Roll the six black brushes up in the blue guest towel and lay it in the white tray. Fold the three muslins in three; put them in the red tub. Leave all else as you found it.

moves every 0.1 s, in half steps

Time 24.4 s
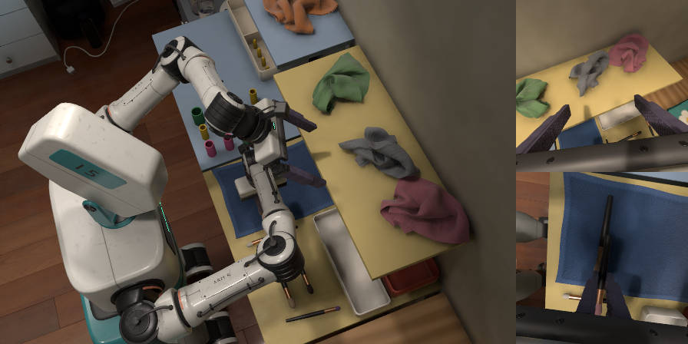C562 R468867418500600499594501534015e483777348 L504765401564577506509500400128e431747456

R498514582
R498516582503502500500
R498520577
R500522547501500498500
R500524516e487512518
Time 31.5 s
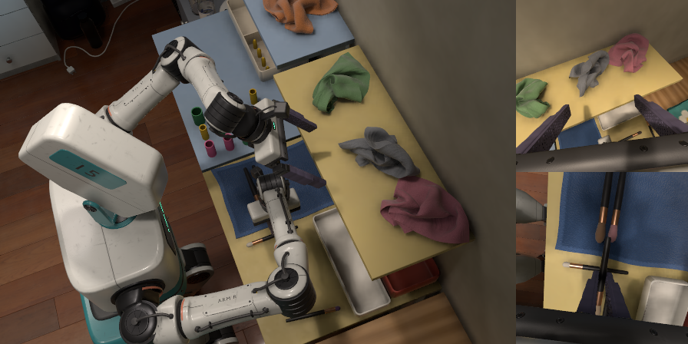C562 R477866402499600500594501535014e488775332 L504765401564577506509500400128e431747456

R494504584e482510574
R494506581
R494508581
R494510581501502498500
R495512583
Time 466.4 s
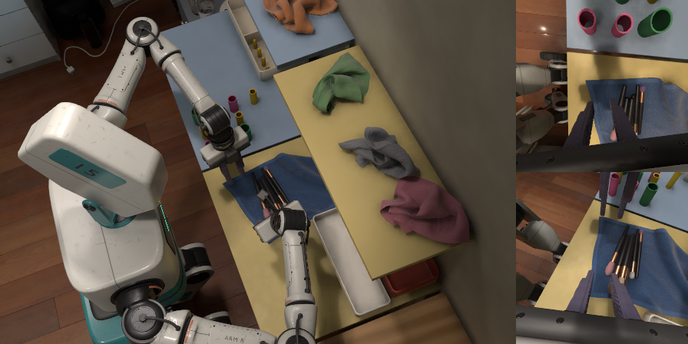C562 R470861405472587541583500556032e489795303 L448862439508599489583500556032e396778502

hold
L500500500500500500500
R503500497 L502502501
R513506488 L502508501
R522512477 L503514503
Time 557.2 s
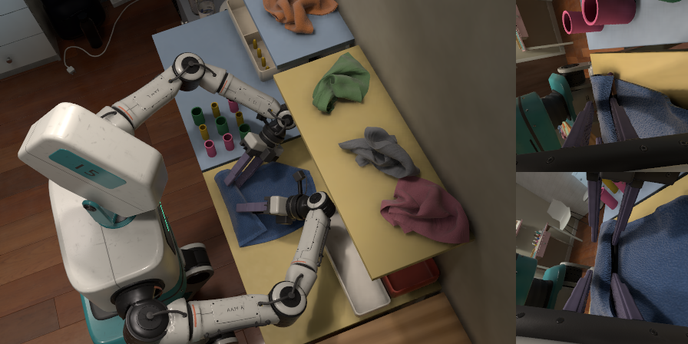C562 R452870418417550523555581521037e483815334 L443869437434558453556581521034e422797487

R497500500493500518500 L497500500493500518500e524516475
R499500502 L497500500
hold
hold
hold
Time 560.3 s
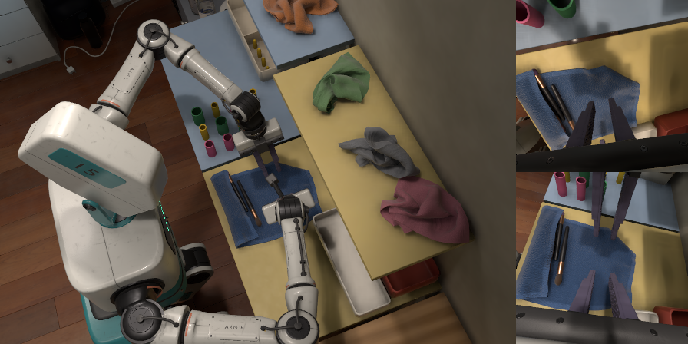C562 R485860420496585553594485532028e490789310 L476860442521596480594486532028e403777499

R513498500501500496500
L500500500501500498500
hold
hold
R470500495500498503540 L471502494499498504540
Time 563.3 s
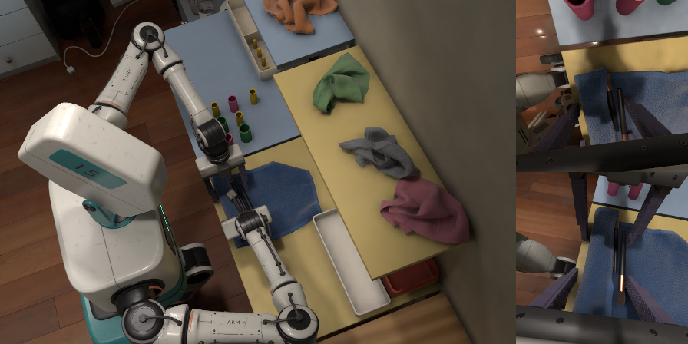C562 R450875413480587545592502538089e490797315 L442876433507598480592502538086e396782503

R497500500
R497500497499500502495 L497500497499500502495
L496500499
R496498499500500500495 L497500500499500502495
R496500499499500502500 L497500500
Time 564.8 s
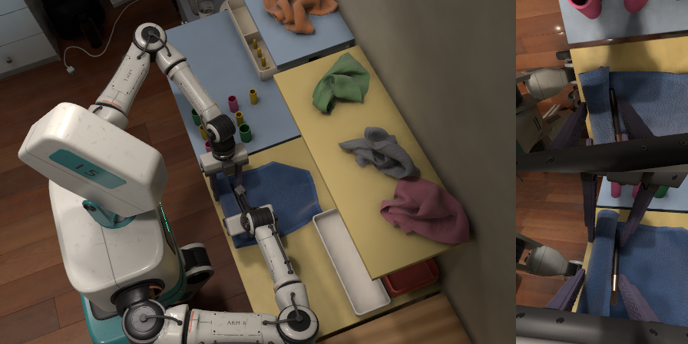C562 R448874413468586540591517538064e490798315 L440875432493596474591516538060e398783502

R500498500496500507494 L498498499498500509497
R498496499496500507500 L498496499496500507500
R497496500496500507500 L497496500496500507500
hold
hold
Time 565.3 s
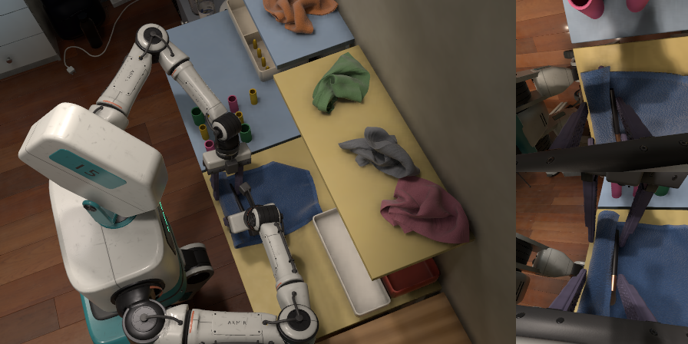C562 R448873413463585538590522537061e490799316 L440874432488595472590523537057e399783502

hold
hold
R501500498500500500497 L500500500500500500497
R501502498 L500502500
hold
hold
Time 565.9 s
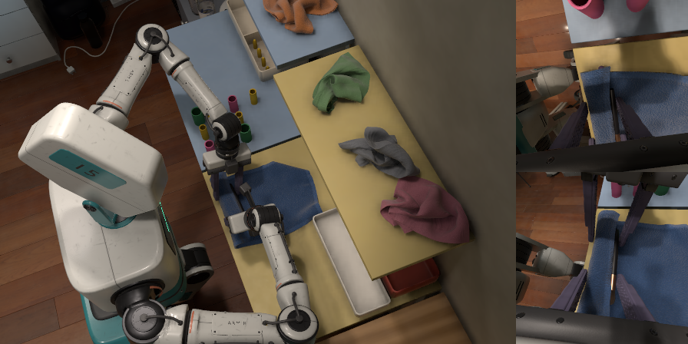C562 R448874412463585538590522537059e490799315 L440874432488595472590523537054e399783502

hold
hold
R500500500500500500497 L500500500500500500497
hold
hold
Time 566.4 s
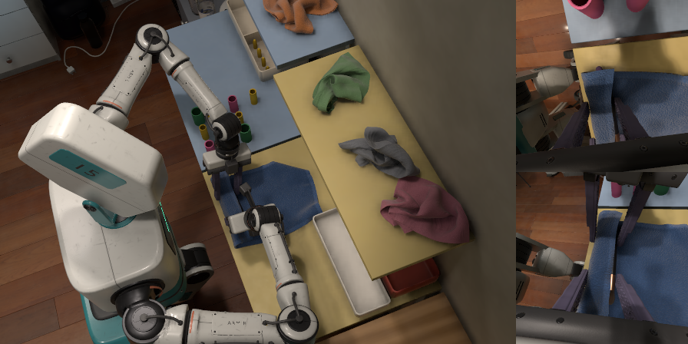C562 R448874412463585538590522537056e490799315 L440874432488595472590523537051e399783502

hold
R500500500500500500496 L500500500500500500497
hold
hold
hold
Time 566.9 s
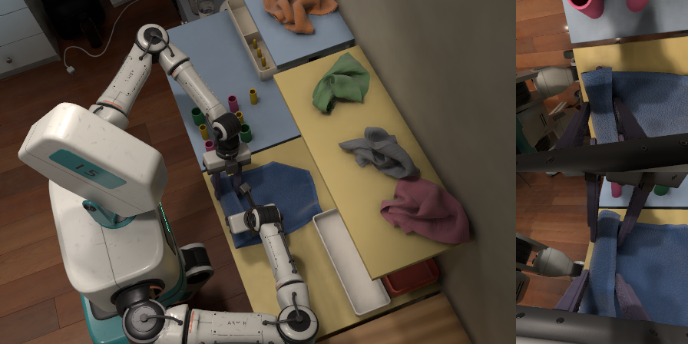C562 R448874412463585538590522537052e490799315 L440874432488595472590523537048e399783502

R502500501500500500497 L500500500500500500497
hold
hold
hold
hold
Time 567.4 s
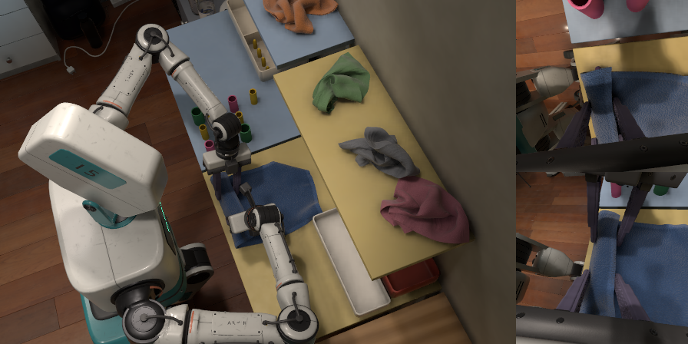C562 R448873412463585538590522537049e490799316 L440874432488595472590523537045e399783502

hold
R500500500500500500504 L502500501500500500504
hold
hold
hold
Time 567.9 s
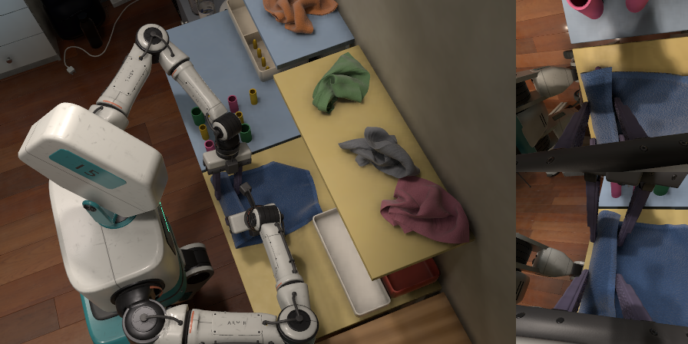C562 R448873412463585538590522537053e490799316 L440874432488595472590523537049e399783502

R500500500500500500503 L500498500500500500504
R500498500
R500498500500500500503 L501498498500500500503
R502498501
R502498501500500500503e502492501 L502498501500500500504
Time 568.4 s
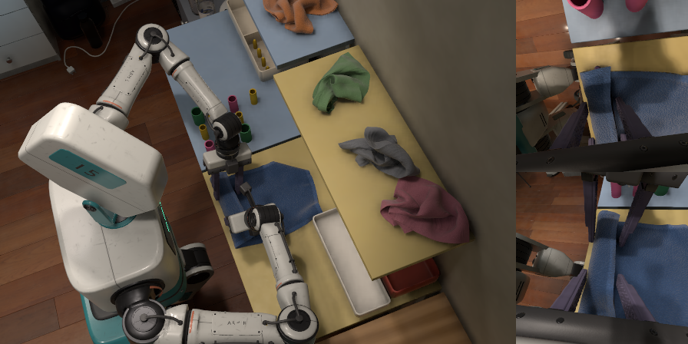C562 R448873413463585538590522537059e490799316 L440874432488595472590523537056e400783501

L502498501
R500492500 L502492501
R501482498501500498500 L500482500500500497500
R501474498501500496500 L500474500501500496500
R500472500502500494500 L500472500504500495500
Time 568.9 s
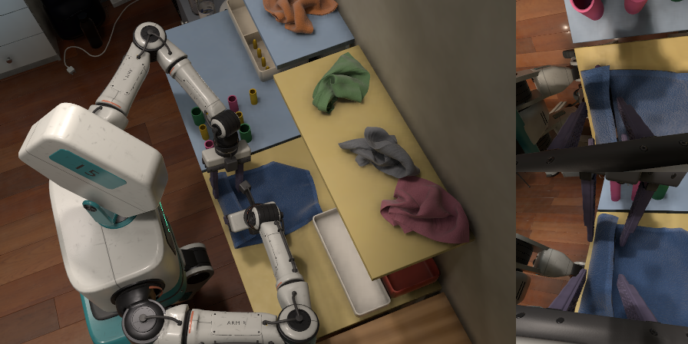C562 R448870412464585538590521537062e490796315 L440871432490595472590521537060e398782502

R500472503 L500472500503500497500
R502474501503500497500 L500474500501500496500
R516480503502500494493 L517480504501500493494
R545490509504498493500 L551490511501498490500e508490496
R568498513505498491486 L575498517499496489487e519494493
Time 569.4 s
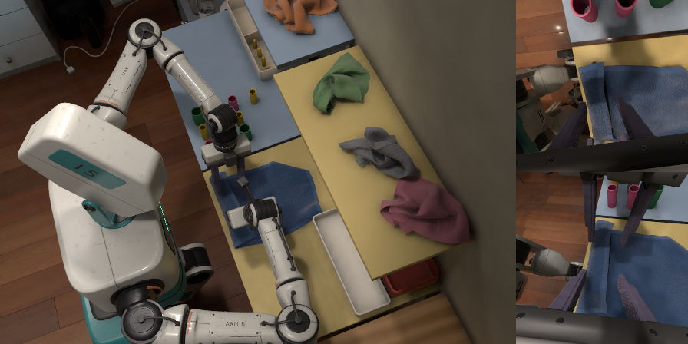C562 R453864414469586541591515538062e490793314 L445865433496596474591514538060e397779502

R575502514505498488500 L582500517498498487500e525498489
R574500515505498488480 L581500516499498486481e523502491
R572500517505498491500 L579500518499496486500
R572502514505498491493 L579500518499496486494
R572500514505498488500 L579500518499498486500
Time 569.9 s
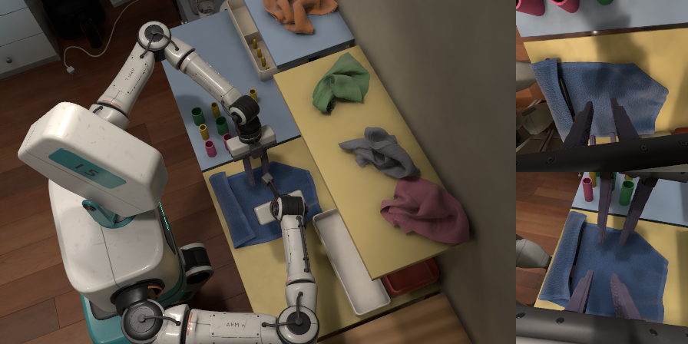C562 R473864418476586544591505541035e490793314 L467865438508596472591504541035e403780500

R556500511503498490500e500498506 L561500515499498489500
R526500506e500496503 L530498507
Re500498500
R500500500
hold
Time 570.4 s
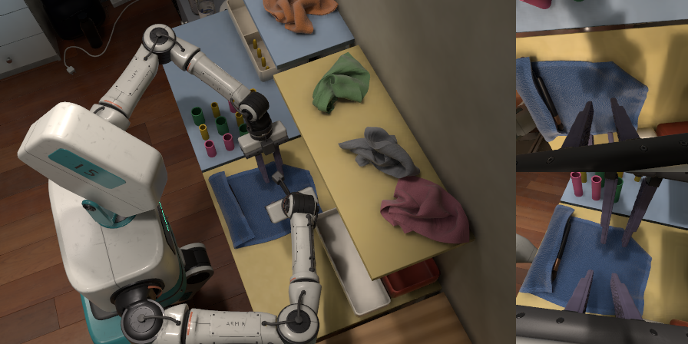C562 R480864419479587545591500542035e490793315 L475864440513595472591500541035e406781498

hold
hold
hold
hold
hold
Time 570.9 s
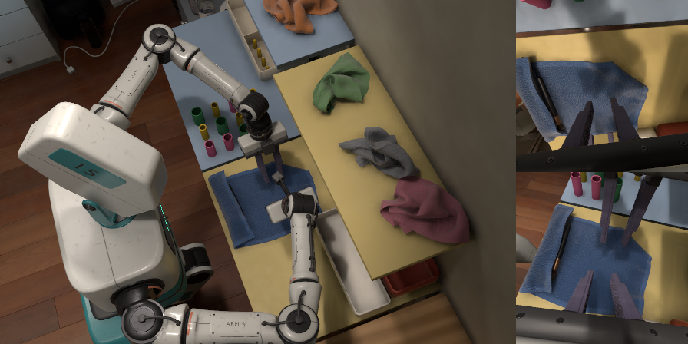C562 R480864419479587545591500542035e490793315 L475864440513595472591500542035e406780498

hold
hold
hold
hold
hold
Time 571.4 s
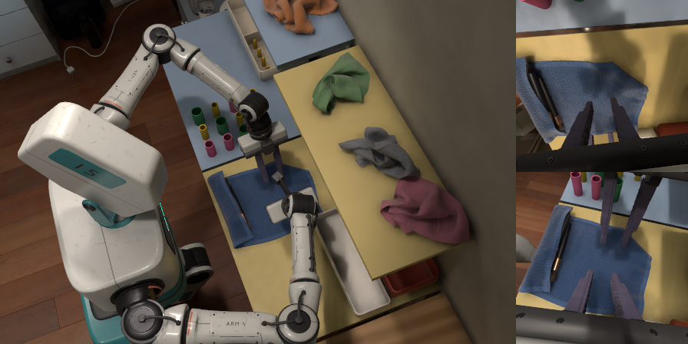C562 R480864419479587545591500542035e490793315 L475864440513595472591500542035e406780498

hold
hold
R528510508504504495497 L529510506503504497497
R555520515505510491494 L555520513505508491494
R567526517506512490500e499510507 L566524514505510488500
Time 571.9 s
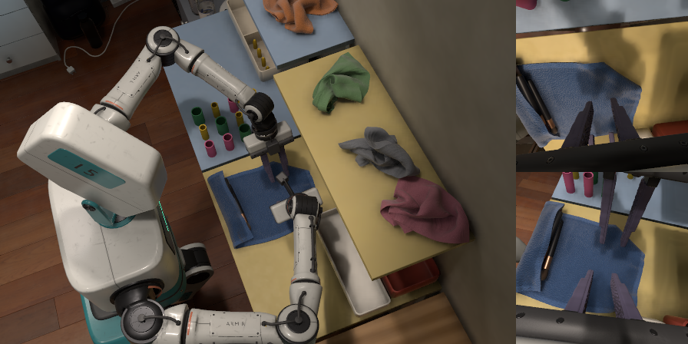C562 R486866421483586547592497539035e490795315 L481867441515595473592497539029e409782497

R565524516506510490492e499508510 L568522516505512488500
R565524516505510488500e500510513 L568522516508512488500
R562524516505510488500e500512516 L564522515506510490500e534512479
R539520510503508497500 L542520509501504498500
R516516503498504506500 L517514504498500506497
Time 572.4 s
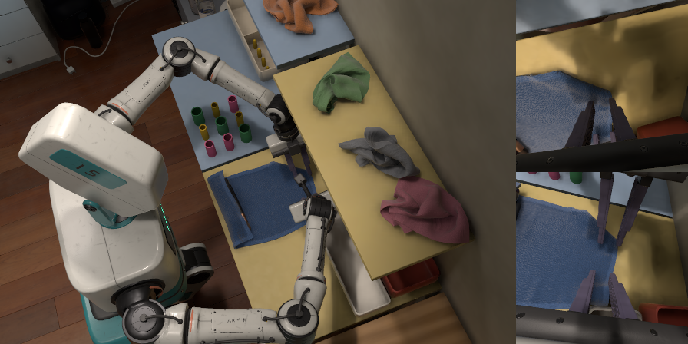C562 R502872425494585552595488530027e490798318 L497873445519595475595489530029e419786491

R504514501495500512500 L504514501495500509500
R503514503495500512500 L504514501495500509500
R503514503494500510500 L503514503497500510500
R503512500495500509500 L503512500497500510500
R500508500498500506500 L503506500496500507500
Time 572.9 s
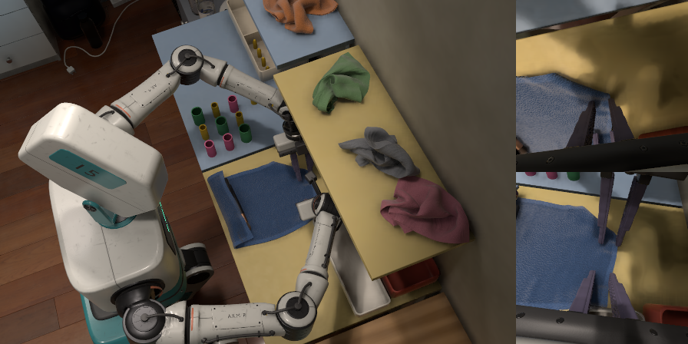C562 R503876425486587548595499530027e489801324 L498876445510595471595499530026e423790487

R501504498
hold
hold
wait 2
R500504500500500500494 L500502500500500500495
R503504500
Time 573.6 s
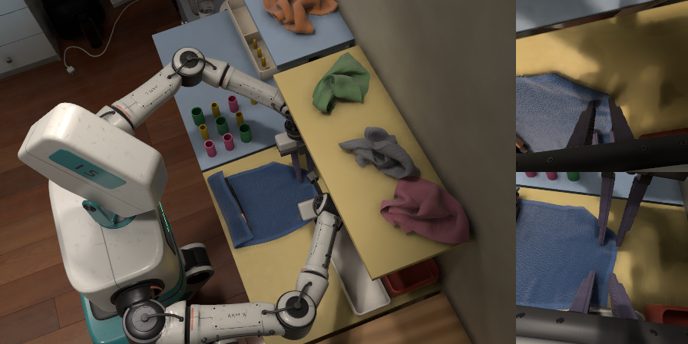C562 R503876425485587548595500530027e489802324 L498876445509595471595500530026e424790486

L502502501
L502502501
hold
hold
R500504500498500499496 L502502501501500498496
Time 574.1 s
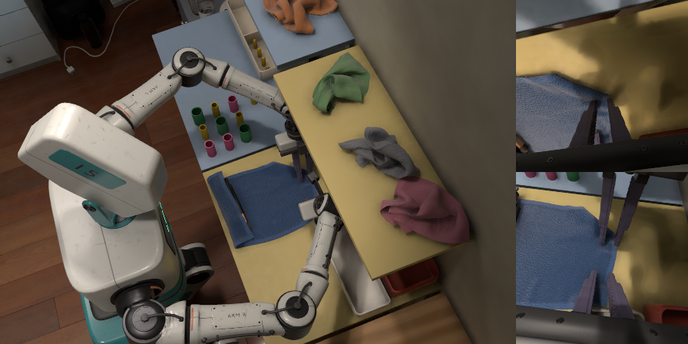C562 R503876425484586548595500530021e489802324 L498876445509595470595501530021e424791486

hold
hold
R500504500500500500500
R500504500500500500495 L503500500500500500495
R503504500
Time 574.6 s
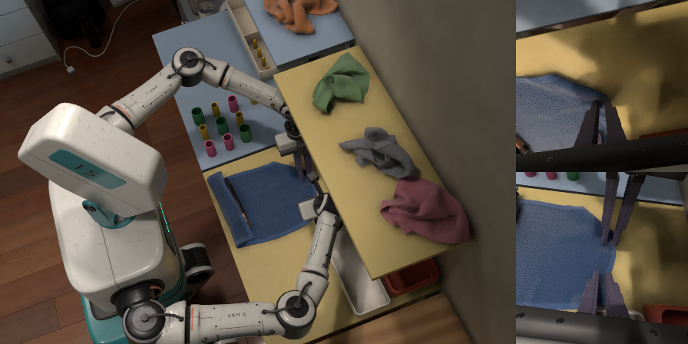C562 R503876425485587548595500530013e489802324 L499876445509595471595500530013e424790486

hold
hold
hold
R500504500500500500497 L502502501500500500497
R502504501500500500505 L502502501500500500497
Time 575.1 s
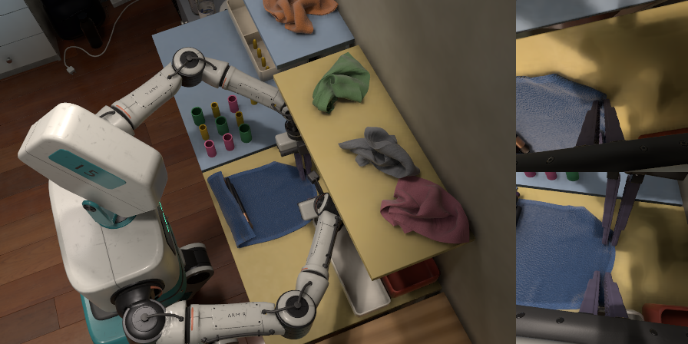C562 R503876425484586548595500530010e489802324 L499876445509595471595500530009e424791486

R503504500500500500509
hold
hold
hold
hold
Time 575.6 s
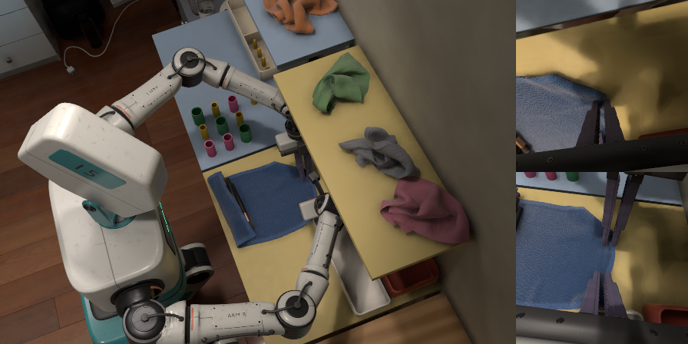C562 R504876425484586548595501530009e489802324 L499876445509595471595500530009e424791486

R500504500
hold
hold
hold
hold
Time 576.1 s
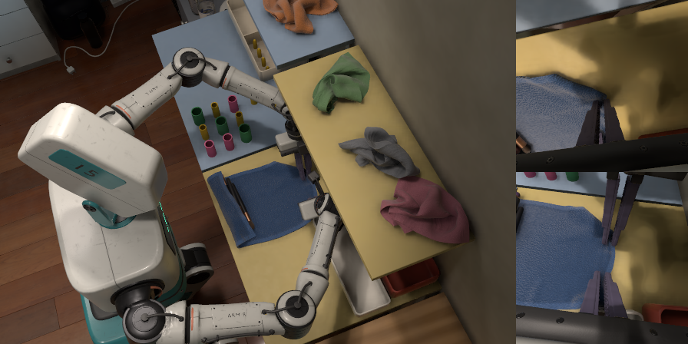C562 R504876425484586548595500530009e489802324 L499876445509595471595500530009e424791486

hold
hold
hold
hold
hold
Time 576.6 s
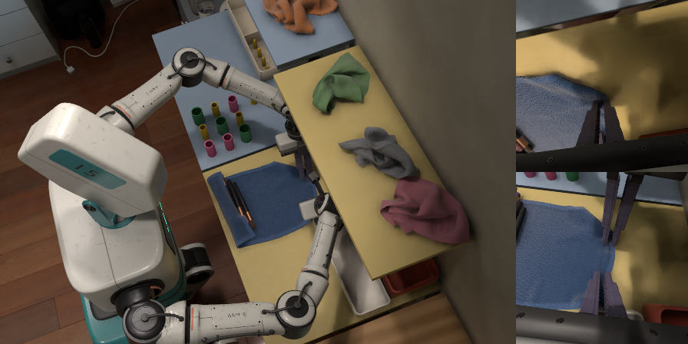C562 R504876425484586548595500530009e489802324 L499876445509595471595500530009e424791486

hold
hold
hold
hold
hold
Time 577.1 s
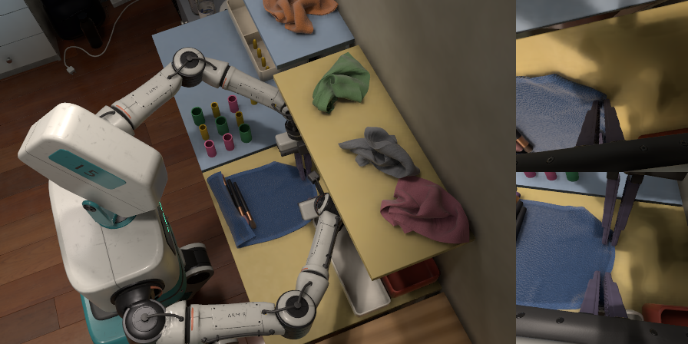C562 R504876425484586548595500530009e489802324 L499876445509595471595500530009e424791486

hold
hold
hold
hold
hold
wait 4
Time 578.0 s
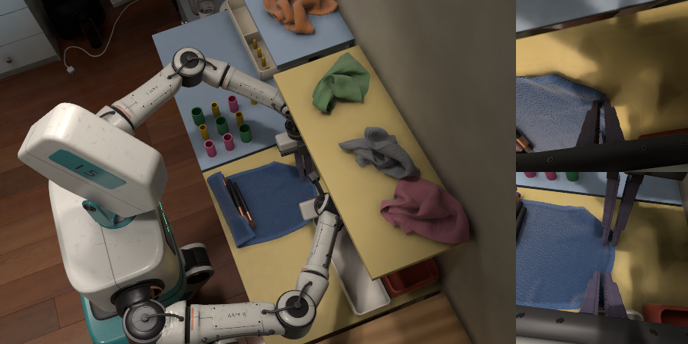C562 R504876425484586548595500530009e489802324 L499876445509595471595500530009e424791486

hold
hold
hold
hold
hold
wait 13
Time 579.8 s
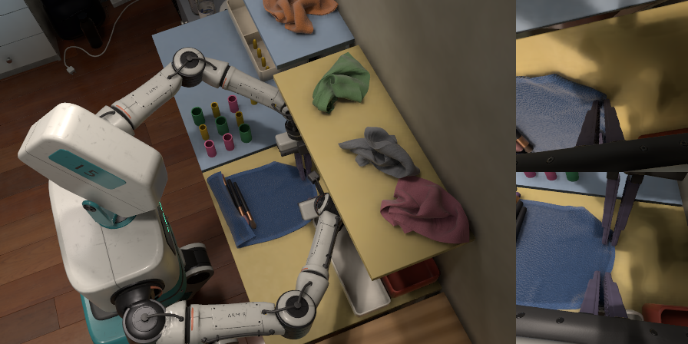C562 R504876425484586548595500530009e489802324 L499876445509595471595500530009e424791486

hold
R500504500498500499497 L503500500500500500497
hold
R503504500
R503504500500500500503
hold
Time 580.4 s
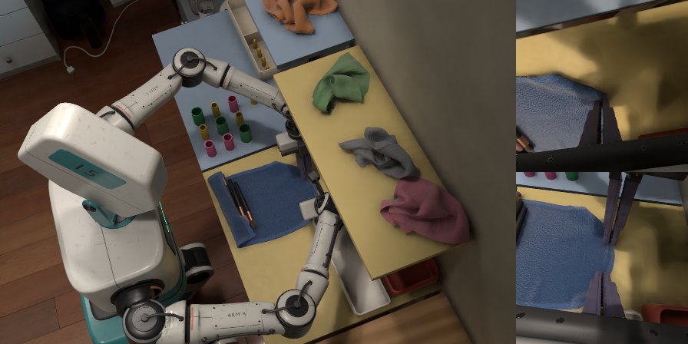C562 R504876426484587548595500530004e489802325 L499876445509595471595500530005e424791486

L500502500500500500503
R500504500500500500495 L500502500500500500495
L502502501
R501504498
hold
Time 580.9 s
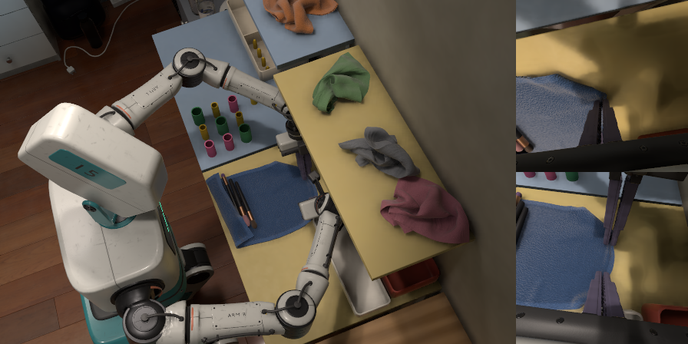C562 R504876426484586548595500530003e489802325 L499876446509595471595500530003e424791486

hold
hold
hold
hold
hold
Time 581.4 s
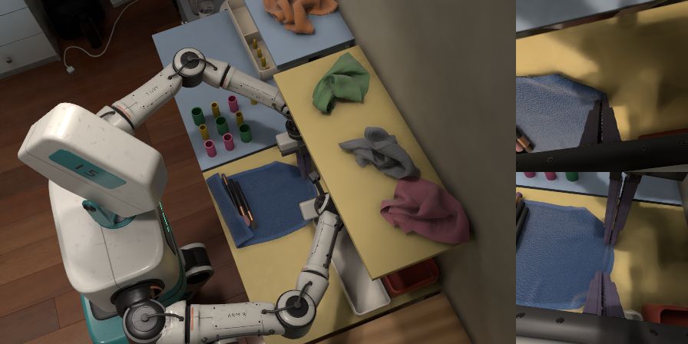C562 R504876426484586548595500530003e489802324 L499877446509595471595500530003e424791486

hold
hold
hold
R503502500 L502500501
R504502501500500497500
R503500503501500496500 L504498501500500497500
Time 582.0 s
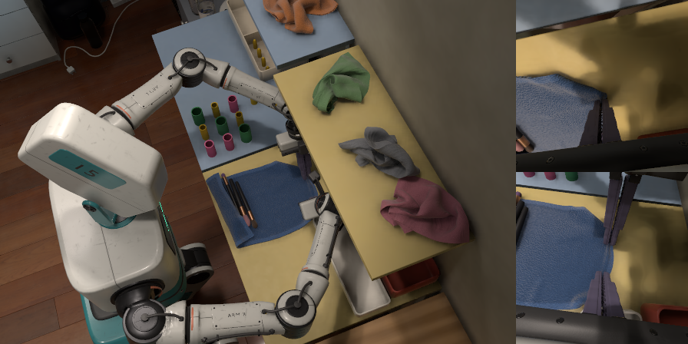C562 R504876426485586548595500530003e489802325 L499876446509595471595500530003e424791486

R505498504501500496500 L506496502501500496500
R509496505501500496500 L508496506502498494500
R509494508502498494500 L509496508502498494500
R509494508504498493500 L509494508504500493500
R511494509504500493500 L512494508504500493500
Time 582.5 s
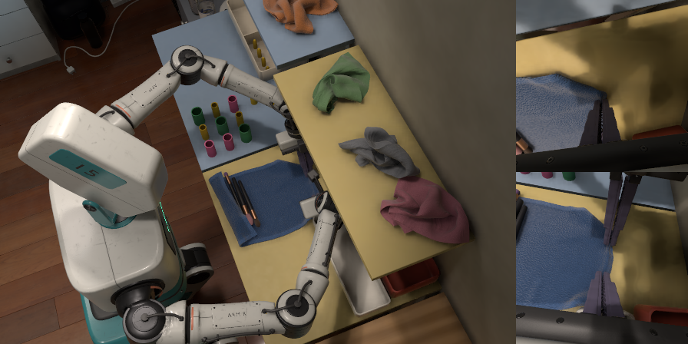C562 R506875427489586550595494531003e489801325 L501875447515595473595494531003e423790487

R513494509505500491500 L513496509504498493500
R515496510505498491500 L515498510503498490500
R515498510503498490500 L515498510503500490500
R517500511503500490500e500492506 L517498511503500490500
R518500513503500490500 L518500513505500491500
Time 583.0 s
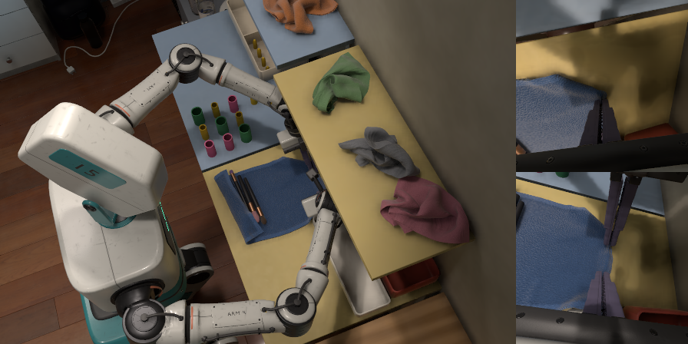C562 R510874430496585553594485531003e489800325 L506874450523594476594485531003e422789488

R520498514506500490500 L518500513506498490500
R521498512505500488500 L520500514505498488500
R521498512505500488500 L520498514505500488500
R521498512503498490500 L520500514503500490500
R521500512505498491500 L520500514503498490500
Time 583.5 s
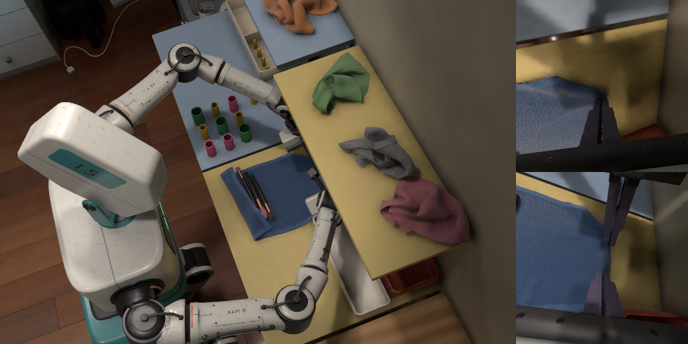C562 R516874434504583556591475532003e489801327 L511874454532593481592475531003e421789489

R520500514505500491500 L521500512503498490500
R520500514503500490500 L519500511505500491500
R519500511503500490500 L518500513505500491500
R519500511505500491500 L518500513505498491500
R519500511504500493500 L518500513504498493500
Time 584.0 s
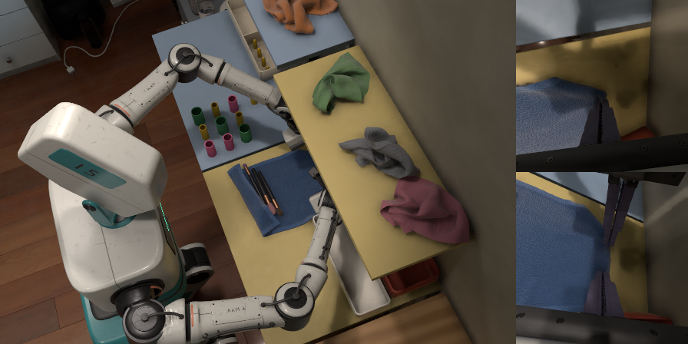C562 R521874437510580559589466531003e488802329 L516874457539591485589467531003e421789489

R518500510502500494500 L518500510504500493500
R515500510502500494500 L516500509502500491500
R515500510502500494500 L513500509502500494500
R513498509502500494500 L512500508501500496500
R510500506502500494500 L513500506501500496500
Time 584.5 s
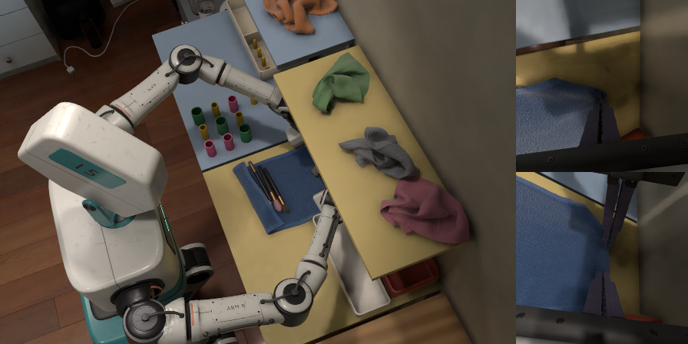C562 R525874440514578561587461530003e487803331 L520874459544589486587462530003e421790488

R509500505 L510502506
R507500504 L506500505503500497500
R505500504501500498500 L505500504
R503500503
hold
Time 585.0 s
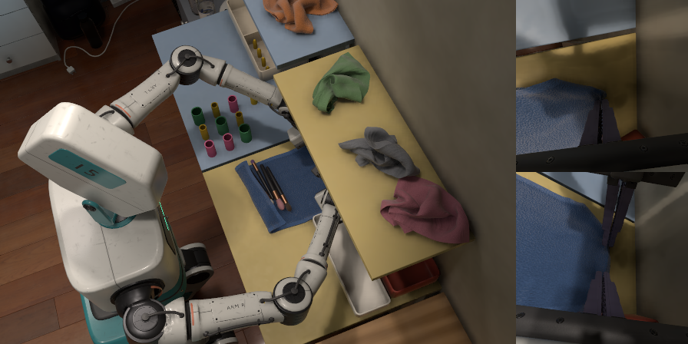C562 R526874441515577562586459530003e487804332 L521874460545588487587460530003e422791488

hold
hold
hold
hold
hold
